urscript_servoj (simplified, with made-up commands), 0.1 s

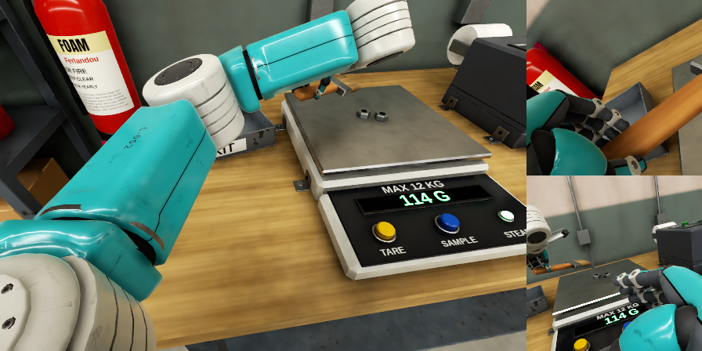R joints 33 48 -4 133 -89 53 -123, 312 -65 188, -11 94 -33, 95 19 23, 63, tips 10 -8 81, 14 69 82, 3 70 83, -8 70 80, -19 69 68. L joints 101 43 -76 80 33 -116 105, 446 293 160, 26 23 -94, -5 -97 -25, 18, tips 9 -16 83, 14 -44 83, 3 -44 83, -8 -43 81, -19 -42 72. Torso joints 299. Head 46 43. Camera 108 59 334, 51 53 -68, 72 -70 0
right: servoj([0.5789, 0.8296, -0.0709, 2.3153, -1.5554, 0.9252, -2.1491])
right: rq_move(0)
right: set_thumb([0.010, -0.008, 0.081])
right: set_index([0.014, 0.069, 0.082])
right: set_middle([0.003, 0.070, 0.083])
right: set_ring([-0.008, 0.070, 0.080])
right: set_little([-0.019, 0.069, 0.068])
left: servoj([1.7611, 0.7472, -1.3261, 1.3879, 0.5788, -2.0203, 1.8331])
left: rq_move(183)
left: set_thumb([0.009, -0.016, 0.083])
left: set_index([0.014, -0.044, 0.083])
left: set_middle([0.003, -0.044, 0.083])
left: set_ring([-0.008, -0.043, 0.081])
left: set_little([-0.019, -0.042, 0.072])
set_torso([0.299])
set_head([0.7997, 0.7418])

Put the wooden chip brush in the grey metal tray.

right: servoj([0.5759, 0.8289, -0.0710, 2.3149, -1.5561, 0.9241, -2.1516])
left: servoj([1.7276, 0.9511, -1.3485, 1.6574, 0.5133, -1.9697, 1.8973])
left: rq_move(243)
left: set_thumb([0.009, -0.031, 0.079])
left: set_index([0.014, -0.036, 0.080])
left: set_middle([0.003, -0.042, 0.083])
left: set_ring([-0.007, -0.041, 0.081])
left: set_little([-0.019, -0.040, 0.072])
